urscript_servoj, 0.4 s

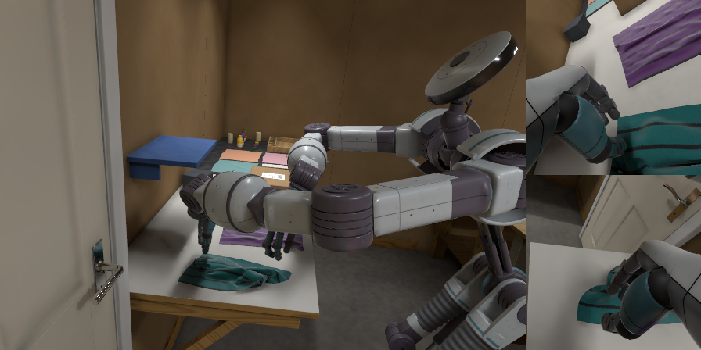R joints 105 37 -93 122 55 -56 40, 589 71 918, 0 0 -100, 60 80 0, 32, tips 21 32 153, 30 84 155, 6 85 154. L joints 112 32 -99 75 117 -50 -48, 836 51 907, 1 0 -100, -20 98 0, 32, tips 21 -32 154, 30 -84 155, 6 -84 154. Torso joints 452. Base. Camera 620 1102 1509, 4 -95 -32, -100 -7 7
servoj([1.8356, 0.6452, -1.6262, 2.1228, 0.9523, -0.9770, 0.6954]) # right
rq_move(186) # right
set_thumb([0.021, 0.032, 0.153]) # right
set_index([0.030, 0.084, 0.155]) # right
set_middle([0.006, 0.085, 0.154]) # right
servoj([1.9537, 0.5620, -1.7266, 1.3047, 2.0347, -0.8719, -0.8375]) # left
rq_move(186) # left
set_thumb([0.021, -0.032, 0.154]) # left
set_index([0.030, -0.084, 0.155]) # left
set_middle([0.006, -0.084, 0.154]) # left
set_torso([0.452])
set_base([0.000, 0.000, 0.0000])

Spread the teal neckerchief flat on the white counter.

servoj([1.8458, 0.6162, -1.6546, 2.0713, 1.0540, -0.8818, 0.5025]) # right
set_thumb([0.021, 0.031, 0.153]) # right
set_index([0.029, 0.084, 0.155]) # right
servoj([1.9168, 0.4958, -1.6791, 1.1869, 2.1201, -1.0241, -1.0999]) # left
rq_move(187) # left
set_base([0.000, 0.000, 0.0002])
